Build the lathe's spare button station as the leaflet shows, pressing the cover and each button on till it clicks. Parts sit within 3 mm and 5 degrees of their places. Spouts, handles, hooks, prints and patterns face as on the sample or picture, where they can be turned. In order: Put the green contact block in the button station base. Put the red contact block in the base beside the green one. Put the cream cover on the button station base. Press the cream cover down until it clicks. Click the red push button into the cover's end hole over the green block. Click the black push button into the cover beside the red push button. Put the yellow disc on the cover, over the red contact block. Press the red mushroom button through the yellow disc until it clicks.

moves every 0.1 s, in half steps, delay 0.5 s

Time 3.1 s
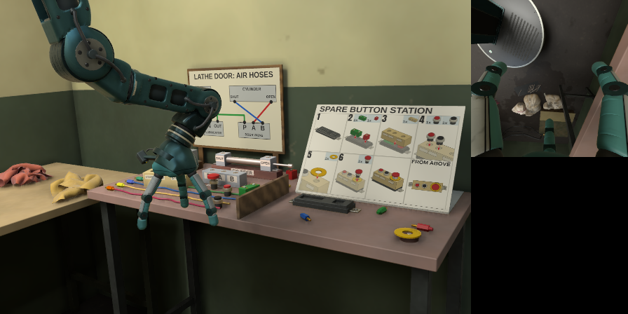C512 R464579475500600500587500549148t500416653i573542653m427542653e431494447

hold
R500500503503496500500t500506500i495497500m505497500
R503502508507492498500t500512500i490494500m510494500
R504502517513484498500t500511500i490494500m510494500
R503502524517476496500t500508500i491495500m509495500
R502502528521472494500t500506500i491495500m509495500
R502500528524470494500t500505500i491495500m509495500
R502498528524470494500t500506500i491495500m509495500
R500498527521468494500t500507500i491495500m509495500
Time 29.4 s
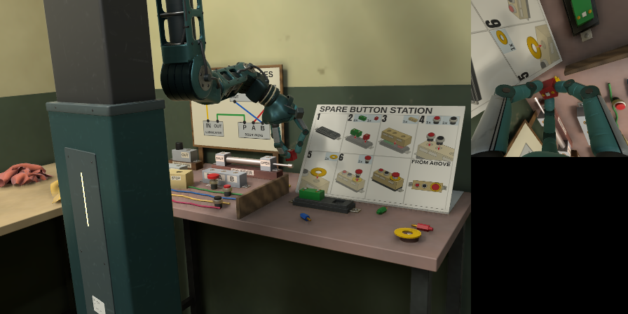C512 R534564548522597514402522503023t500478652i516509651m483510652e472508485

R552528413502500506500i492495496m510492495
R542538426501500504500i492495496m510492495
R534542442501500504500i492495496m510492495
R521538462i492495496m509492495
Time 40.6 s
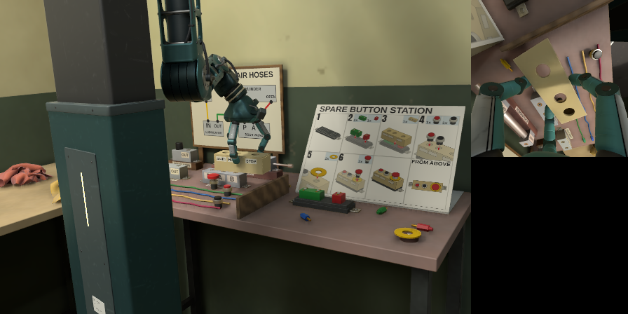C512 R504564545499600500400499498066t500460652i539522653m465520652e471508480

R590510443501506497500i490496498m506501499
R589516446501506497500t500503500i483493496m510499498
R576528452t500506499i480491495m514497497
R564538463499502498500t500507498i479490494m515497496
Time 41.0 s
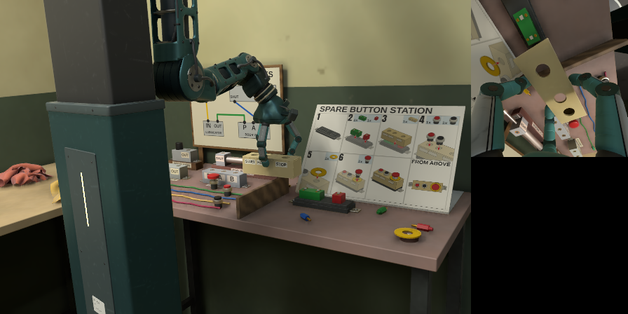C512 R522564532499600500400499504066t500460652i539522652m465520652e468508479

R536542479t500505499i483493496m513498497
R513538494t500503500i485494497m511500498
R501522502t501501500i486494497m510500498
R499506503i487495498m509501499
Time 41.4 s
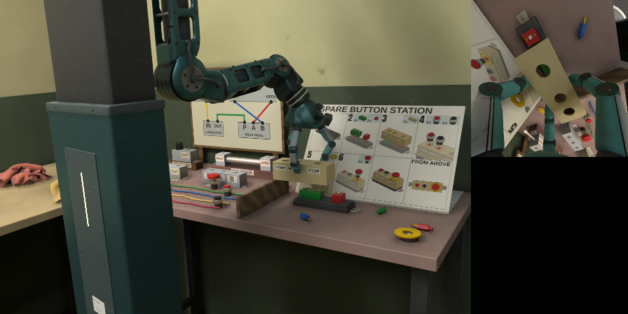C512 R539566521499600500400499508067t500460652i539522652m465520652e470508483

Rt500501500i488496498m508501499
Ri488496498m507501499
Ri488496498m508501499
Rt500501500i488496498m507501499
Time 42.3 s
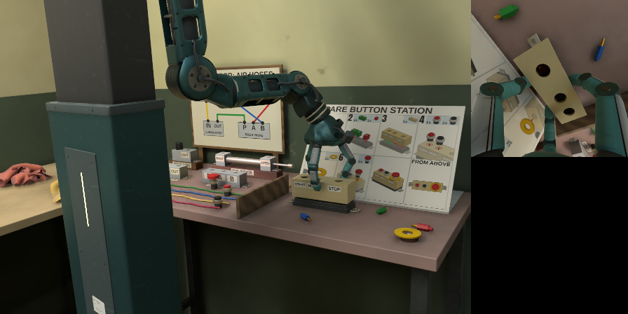C512 R550576515500600500400500509066t500460652i539522653m465520652e475508486

R500516500t501500500i489496498m506501499
R500514500i489496498m506501499
R500508500i489496498m507501499
Ri488496498m507500499
Rt500501500i488496498m507500499
Ri488496498m508500499
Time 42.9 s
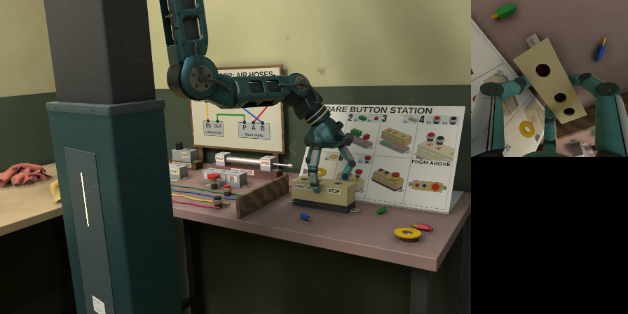C512 R550578515500600499401500510066t500460652i539522653m465520652e475508486

Ri488496498m508500499
Ri488496498m507500499
Ri491497498m505500499
Ri497499500m502500500
Rt500499500i501500500m499500500
Rt500498500m499501500
Rt500497500i501501500m498501500
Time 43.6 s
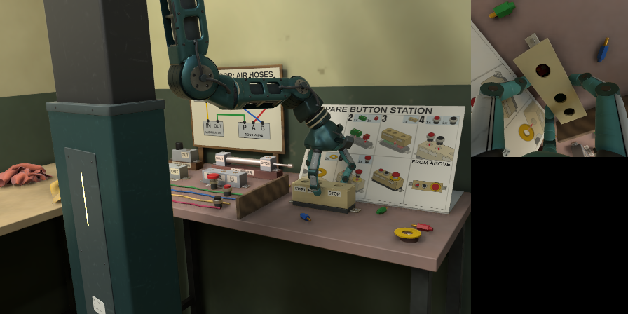C512 R550579515500600499401500510068t500460652i540523653m465520652e476508487

Rt500497500i502501500m497501500
Rt500493500i505503500m494504500
Rt500492500i505503500m491505500
Ri503502500
Ri499500500m497502500
R500498500
R500488500
R500476500
R501464497
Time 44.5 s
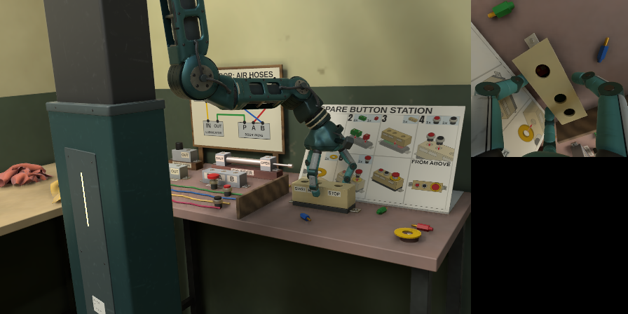C512 R550579515500600499401500510081t500452652i544526653m459524652e476508487

R501458490
R502470482502500499500
R503488479
R502498484
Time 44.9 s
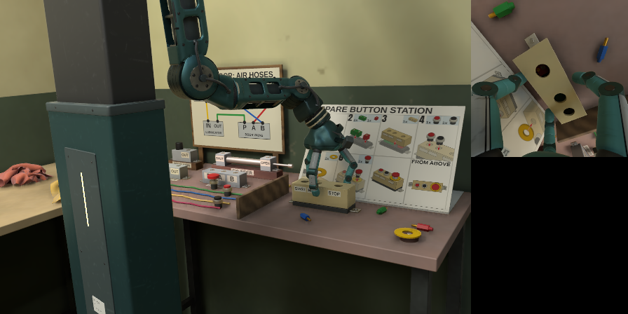C512 R550578515500600499401500510085t500450652i544525653m456525652e475508486

R501500494
hold
hold
Rm501500501
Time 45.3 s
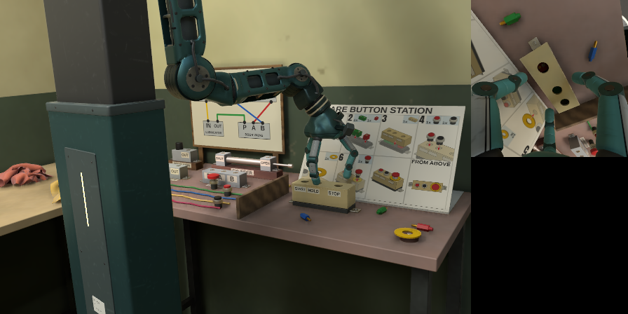C512 R550571513500600499401500510085t500450652i544525653m456526652e474508485

Rt500513504i496498503m504498503
Rt500535505i487493507m511494506
Rt500557498i478487508m521488508
Rt500566482i477487506m525486506
Rt500549479
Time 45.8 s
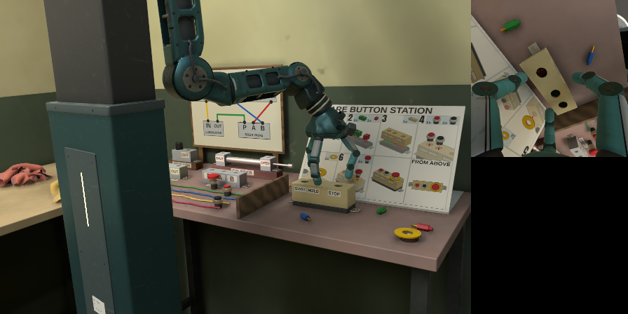C512 R550571511500600500401500510085t500450652i544525653m456525652e473508485

Rt500525485i492495500
Rt500506496i494497499m503498500
Rt500496503i494497496m502499497
Rt500485510i493496485m505497484
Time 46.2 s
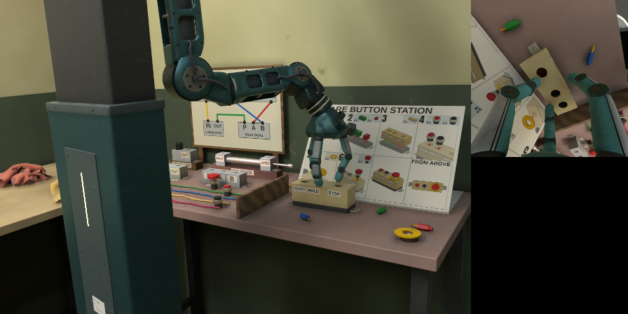C512 R550571511500600500401500510047t500484658i534520660m465520659e473508485

Rt500477512i497498466m506497466
Rt500479509i505503458m497502458
Rt500481507i508505468m493504469
Rt500481509i500500481
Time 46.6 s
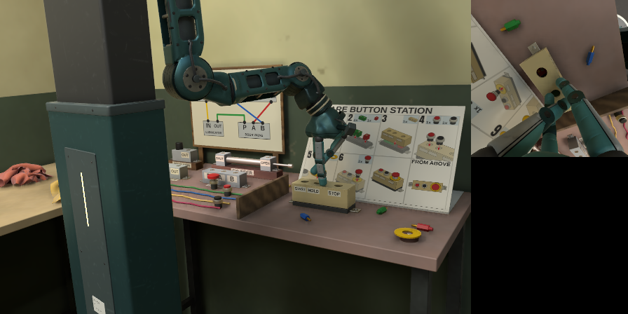C512 R550571511500600500401500510032t500532638i518511662m483510662e473508485

Rt500492503i503502497m497502497
Rt500496501i502501497m498501497
R500502500
R500508500
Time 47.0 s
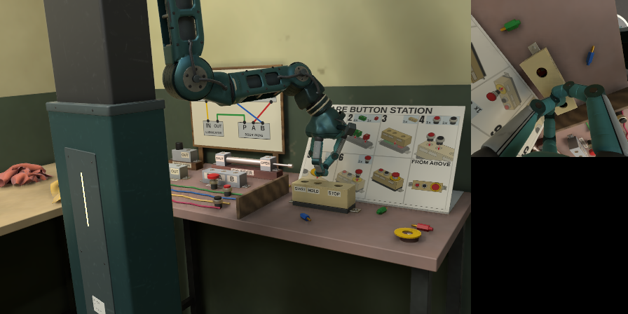C512 R550571511500600500401500510016t500522643i511506640m489507639e473508485

R500514500
R500518500
R500516500
R500514500
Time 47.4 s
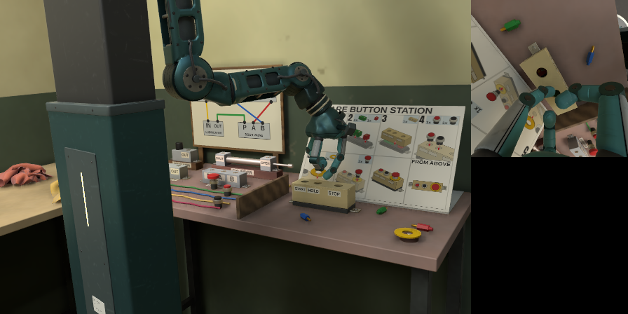C512 R550571511500600500401500510010t500502652i517510615m483510615e473508485

R497518499
R496524501
R493526500
R490528499
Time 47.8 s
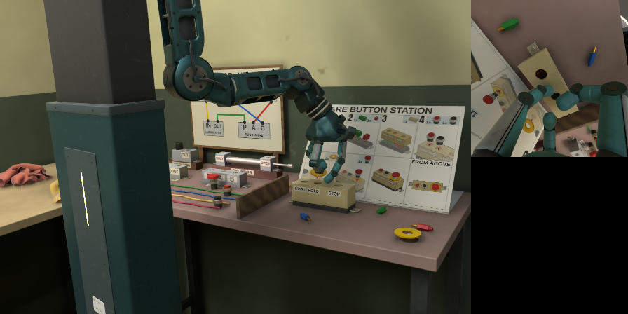C512 R550573511500600500401500510010t500500652i517510612m483510612e473508485

R488528501t500492506
Rt500490507
R486526500t500489508
Rt500488509
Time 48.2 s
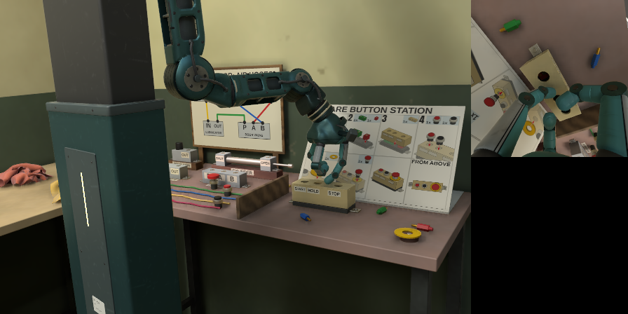C512 R552574511502600500401502510013t500504649i517510612m483510612e474508485

Rt500489508
R484524501t500486509
R484514501t500485509
R486500500t500484510
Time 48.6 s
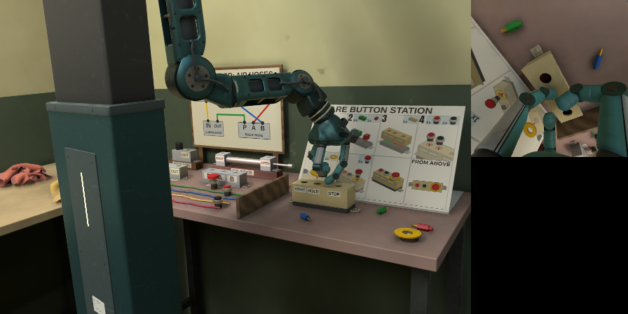C512 R552575511502600500401502510014t500506648i517510612m483510612e474508486

R491488501t500484508
R496480501t500486507
R500484500
Rt500506497
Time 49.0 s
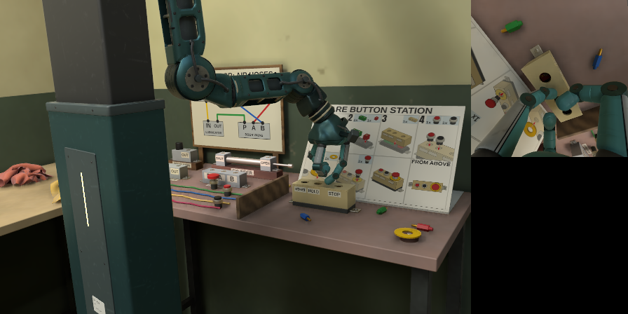C512 R552575511502600500401502510014t500506649i517510612m483510612e474508486

Rt500509495
R500498500t500509495
Rt500505497i500500501m500500501
Rt500491503i503502512m497502512
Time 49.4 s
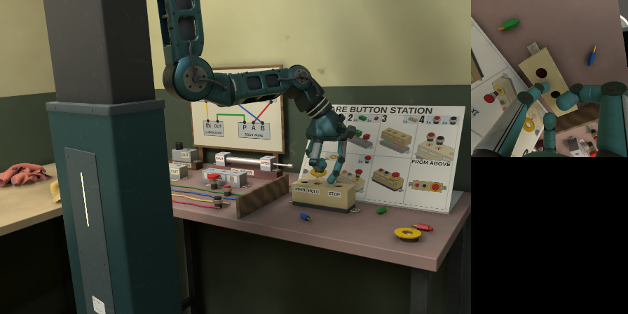C512 R550572511500600500401500510017t500490658i517510612m483510612e473508485

Rt500462508i518510532m483510532
Rt500440505i541524538m460523538
Rt500437496i549528525m452528525
Ri534519508m466520508
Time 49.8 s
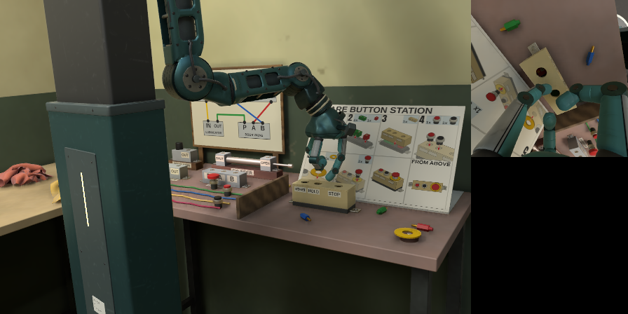C512 R550571511500600500401500510013t500496655i517510612m483510612e473508485

Rt500476493i518510499m481511499
hold
hold
R492492506t500503499i498499500m502499500
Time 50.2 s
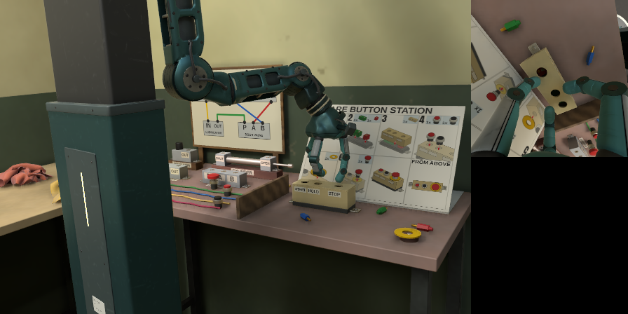C512 R550571511500600500401500510064t500461661i536521645m465520645e473508485

R479486512500502500500t500510500i492496500m508495500
R459488522500504500500t500512500i490494500m510494500
R444494532501508502500t500510499i491495499m509495499
R436498537501510502500t500506499i491495499m509495499
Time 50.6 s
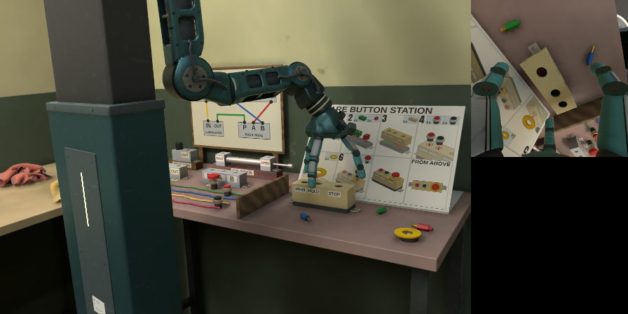C512 R550571511500600500401500510148t500417653i572541653m428542653e473508485

R436500537500512500500t500505500i491495500m510494500
R436500537500514500500t500505500i489494500m511494500
R436500537501514502500t500506500i489494500m511494500
R436500537501514502500t500508500i490494500m510494500
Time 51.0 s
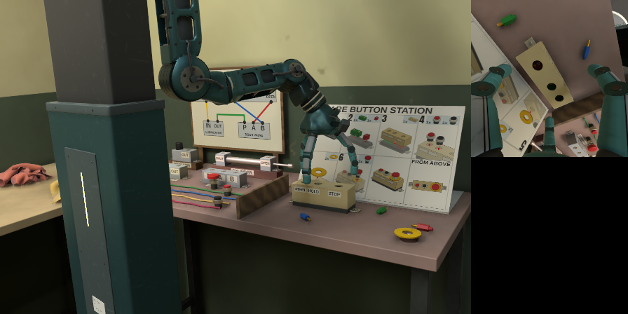C512 R546569513501600500401501512133t500425653i565537653m435538653e470508484

R436500537501514502500t500508500i490494500m511494500
R436500537501512502500t500509500i490494497m511494497
R436502537499512503500t500509500i490494492m510494492
R437504539498514501500t500509500i490494488m510494487
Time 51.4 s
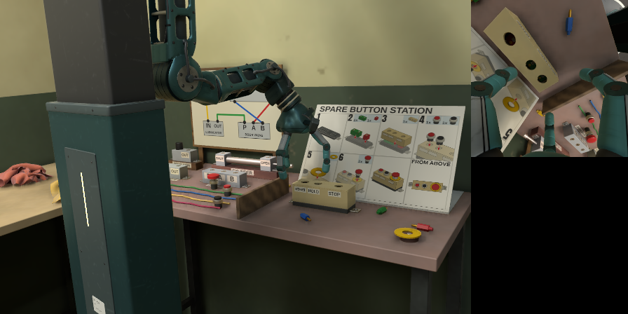C512 R532568521501600500402501520109t500434653i553531653m447531652e467508479

R437506539501514502500t500510498i489494487m510494487
R436508537501514502500t500512492i490494492m510494492
R438510536501514502500t500512489i492495496m508496497
R439518535499512503500t500512487i498499499m503498499
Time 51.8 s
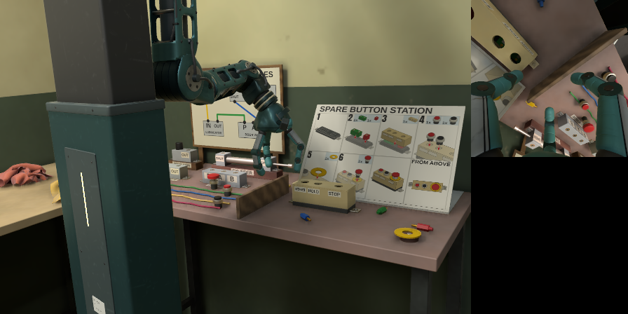C512 R518568529501600500405501530082t500444652i540523652m460523652e468508477

R439524535499512503500t500511492i498499500m502499500
R446536531501512502500t500508496
R457544526501510502500i499500500
R472546516t500497502i494496497m506496497
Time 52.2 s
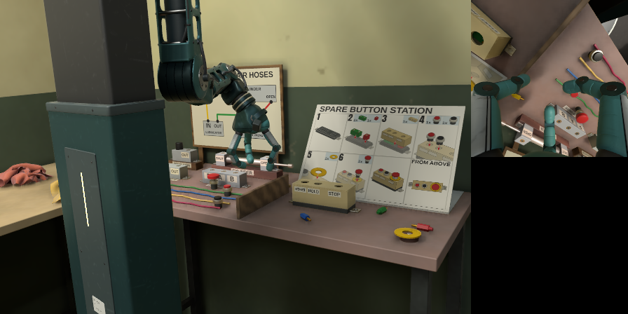C512 R505569537501600500408501540052t500457649i526515637m474515637e471508481

R487540506500502500500t500493501i499499500m501500500
R498524501t500501499
R500508500t500506498
hold
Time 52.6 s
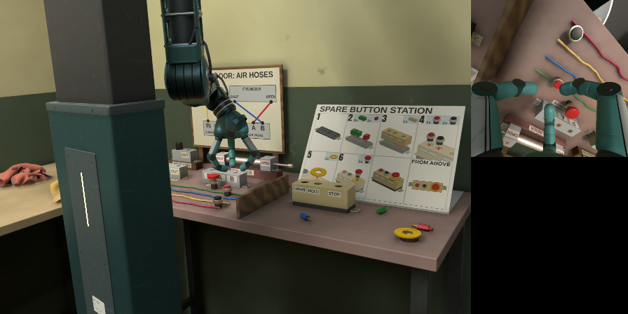C512 R492575544501600500412501548036t500472637i523513637m478513637e473508488

hold
hold
hold
hold
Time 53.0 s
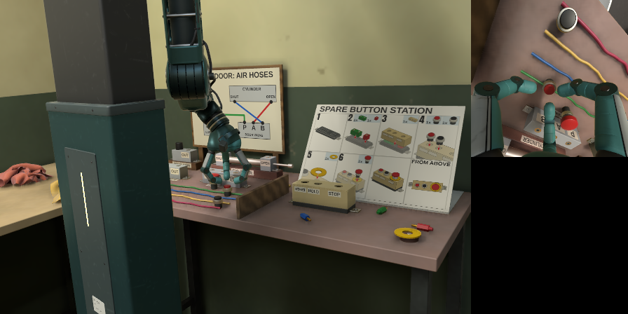C512 R488582546501600500414501550035t500469638i520511636m480511636e473508492

hold
hold
hold
hold
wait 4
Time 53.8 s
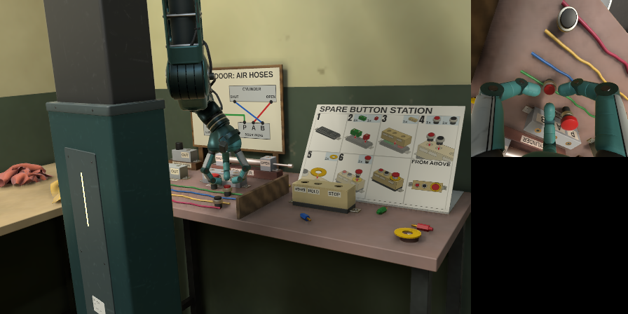C512 R488583547500600500414500550032t500475636i521512637m479512636e473508492

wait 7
R500510500
R500520500t500503500i497499500m502499500
R500522500t500505500i496497500m504498500
R500520500i495497500m504497500
R500512500t500504500i495497500m504497500
R500504500t500503500i495497500m504497500
R499500498499500503500t500499500i499500500m501500500
Rt500502498i495497497m504497497
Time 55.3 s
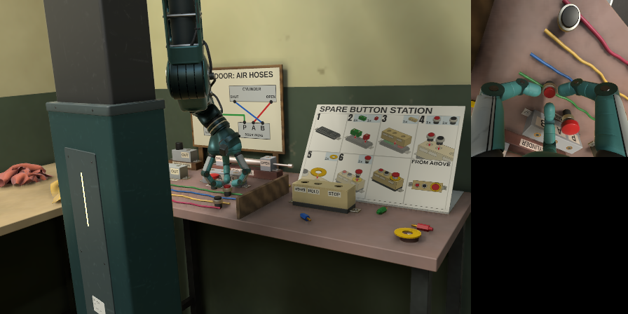C512 R488585546500600500414500550029t500477636i520511637m480512637e473508492

R502502499500500500500i495497496
Rt500504498i494497496m505497496
Ri495497497m505497497
Rt500503499
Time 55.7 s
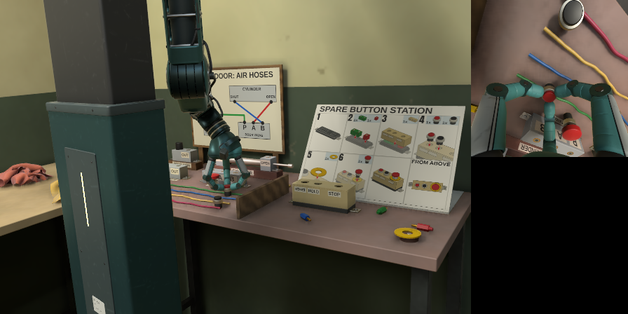C512 R488587547500600500414500550021t500481637i516509637m484509637e473508493

R500498500
R500486500
R502470499
R511448495t500504498i494496496m506496497
R524434486
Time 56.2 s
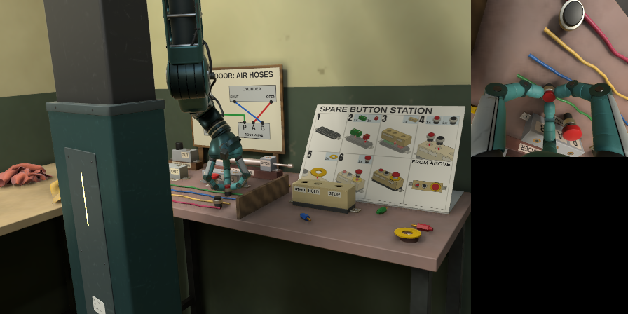C512 R488587546500600500414500550020t500481636i515509637m484509636e473508493

R547440474t500505497i493496495m507495495
R568452462i492495495m508495495
R581468456i491495494m509495494
R586482453t500506496
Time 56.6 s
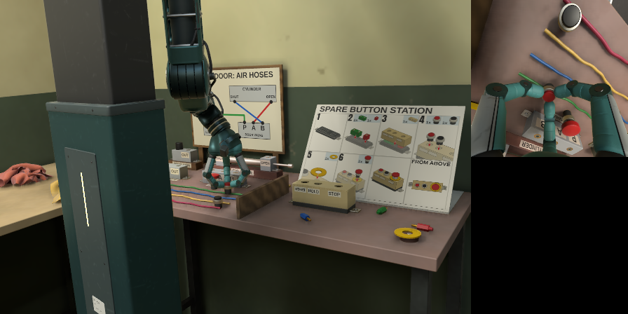C512 R489584546500600500414500550020t500481636i515509637m484509636e473508492

R589492453t500507496i490494493m510494493
R588498452m511493493
R589500453t500508495i489493492m511493492
R589502453i488493491m512493491
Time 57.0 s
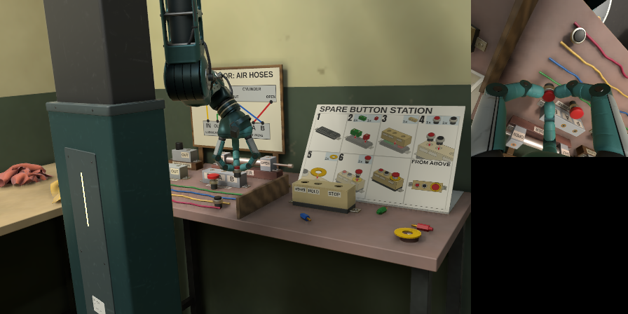C512 R498572541499600500414499550020t500481636i515509637m484509637e473508485

R584502457
R574504460t500509494i487492490m513492490
R552510473t500510494i486492490m514491490
R531512485t500510493i486491489m515491489
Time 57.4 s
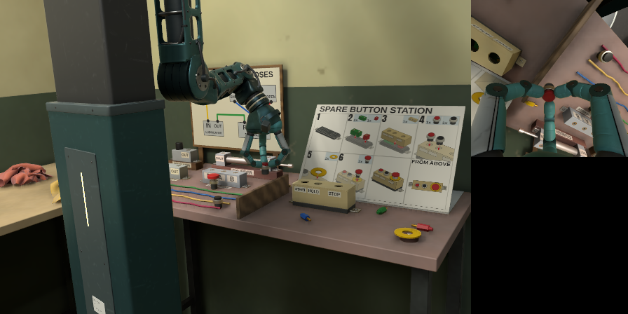C512 R514569532499600500414499550020t500481636i515509637m484509637e471508482

R513508494t500511493i485491489m515491488
Ri485491488m515490488
Ri485491488
Ri485491488
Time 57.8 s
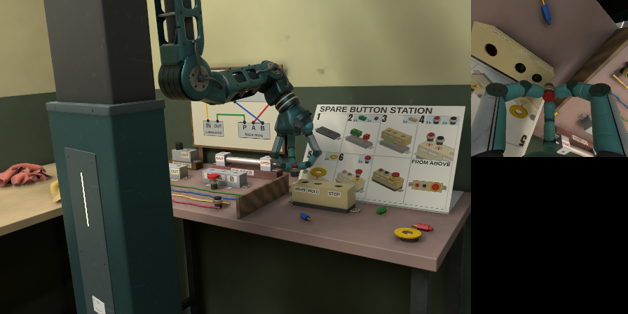C512 R534570521499600500414499550019t500481636i515509637m484509637e472508484

Ri485491488
hold
hold
R500508500501500497500
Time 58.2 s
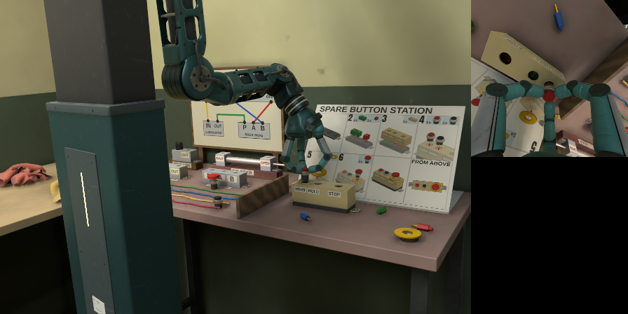C512 R538571519500600500414500550019t500481636i515509637m484509637e473508485

R499514498499500496500
R499516498501500497500
R500516500
R500518500
R500516500
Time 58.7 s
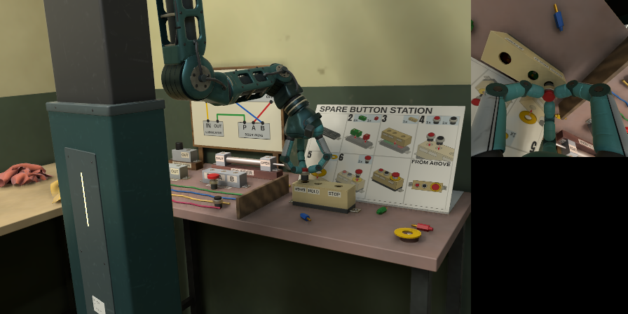C512 R538572520500600500414500550019t500481637i515509637m484509637e473508485

hold
Rt500512492i484490487m516490486
Rt500513491i482489486m518489485
Rt500515490i480488484m520488483
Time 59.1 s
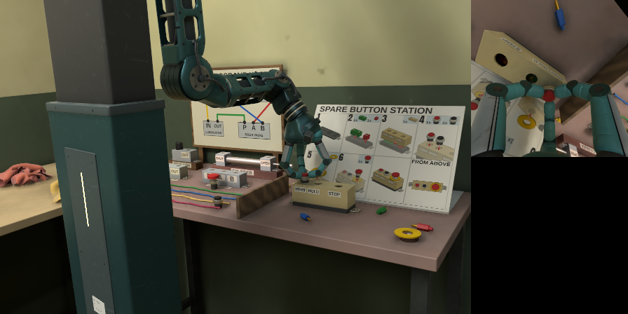C512 R538575519502600500414501550019t500481637i515509637m484509637e472508485

Rt500515489i479487483m521487482
Ri479487483m521487482
R500506500i479487482
R500510500
R500514500
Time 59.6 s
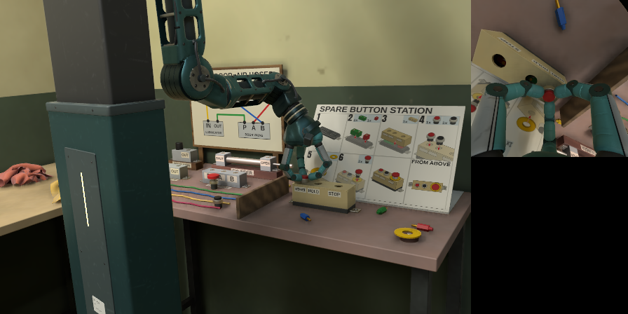C512 R538576519502600500414501550019t500481636i515509637m484509637e473508485

R500518500
R500524500
R499526498
R499528498
R499530498
hold
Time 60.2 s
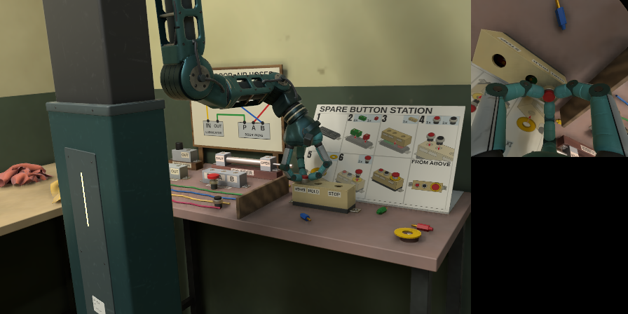C512 R538576519502600501414502550020t500481636i515509636m484509637e473508485

hold
R499522498
R499516498t500512493i483490489m517490489
R499512498t500504498i494496497m506496497
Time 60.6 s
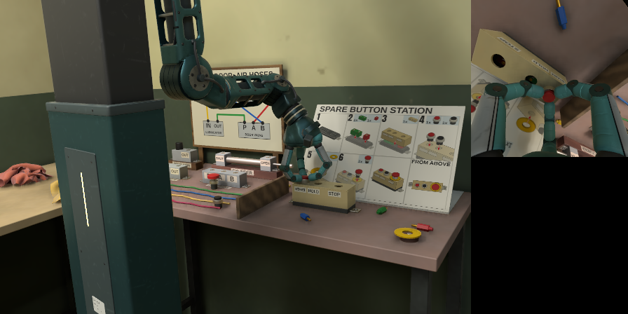C512 R538577519503600501414502550020t500481636i515509636m484509636e473508485

R499508498t500499500i499500500m501500500
R499506498t500498500i501500500m499500500
Rt500497500i502501500m498501500
R500504500t500497500i503502500m497501500
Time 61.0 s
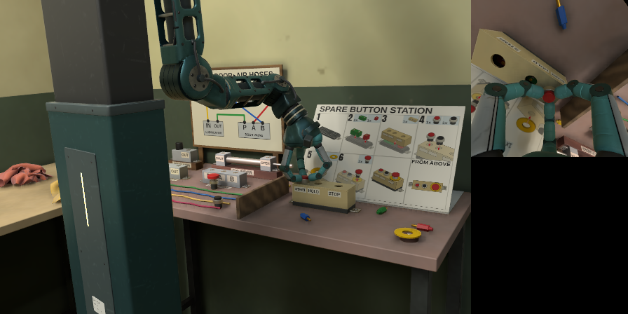C512 R538577519503600501414502550020t500481635i515509635m484509635e473508485

hold
Rm498501501
Ri502501501
R500498500t500500501m499501501
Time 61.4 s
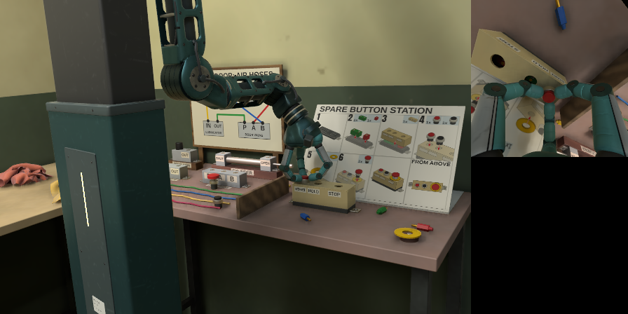C512 R538577519502600501414501550021t500480635i515509635m484509635e473508485

R496484501t500499501
R486472500
R455472501
R422478501t500498500i502501500m498501500
R398486502
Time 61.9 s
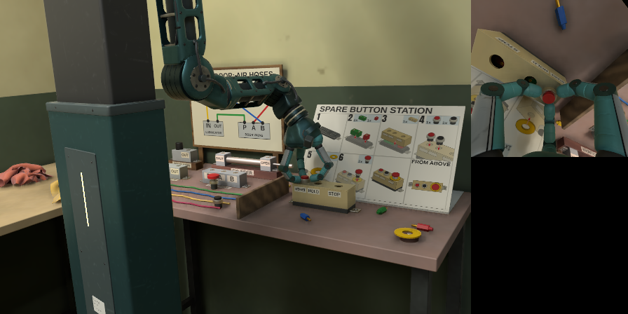C512 R538577519502600500414501550027t500477635i519511636m481511636e473508485

R392494504499500503500
R390500503
R391502505
R392508504
